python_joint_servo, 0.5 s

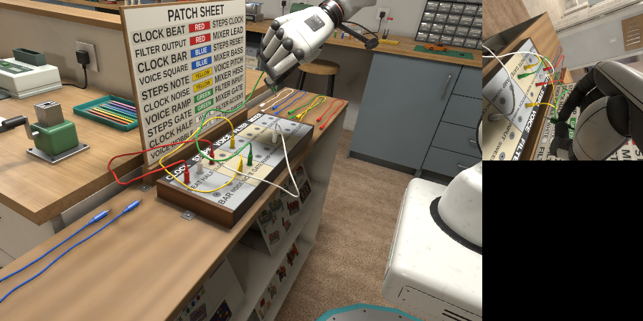R joints 38 8 116 -97 -89 43, 540 -120 184, 55 10 -83, 1 99 13, 0, tips 24 53 155, 26 77 157, 9 64 89, -14 61 80, -31 59 73. Torso joints 459. Base. Camera 234 579 421, 40 -76 -51, -87 -50 6
arm.servo_j([0.670, 0.148, 2.019, -1.691, -1.549, 0.743])
arm.gripper.move(0.000)
arm.move_thumb(0.024, 0.053, 0.155)
arm.move_index(0.026, 0.077, 0.157)
arm.move_middle(0.009, 0.064, 0.089)
arm.move_ring(-0.014, 0.061, 0.080)
arm.move_little(-0.031, 0.059, 0.073)
torso.move(0.459)
base.move(0.000, 0.000, 0.000)

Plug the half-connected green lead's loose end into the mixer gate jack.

arm.servo_j([0.744, 0.302, 1.816, -1.730, -1.831, 0.558])
arm.move_thumb(0.025, 0.063, 0.150)
arm.move_index(0.028, 0.068, 0.152)
arm.move_little(-0.030, 0.059, 0.074)
